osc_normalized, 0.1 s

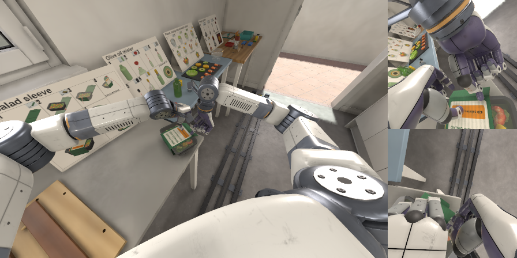R 463 -172 848, -14 67 -73, 16 -71 -68, 0, tips 21 44 80, 18 45 124, 6 44 74, -10 40 66, -22 39 59. L 515 -156 864, 4 -6 -100, -61 79 -7, 24, tips 15 -20 125, 16 -73 126, 7 -43 74, -10 -40 66, -21 -39 59. Base. Camera 121 -31 1305, 60 -26 -76, -40 -92 0

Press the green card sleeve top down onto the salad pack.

[0.002, -0.006, -0.001, 0.000, 0.000, 0.000, 1.00, 0.000, 0.000, 0.000, 0.000, 0.007, 0.006, 0.000, 0.000, 0.000, 0.000, 0.000, 0.000, 0.000, 0.000, 0.000, 0.000, 0.000, -0.007, 0.000, 0.000, 0.000, 0.50, 0.000, 0.000, 0.000, 0.000, 0.000, 0.000, 0.000, 0.000, 0.000, 0.000, 0.000, 0.000, 0.000, 0.000, 0.000, 0.000, 0.000, 0.000]
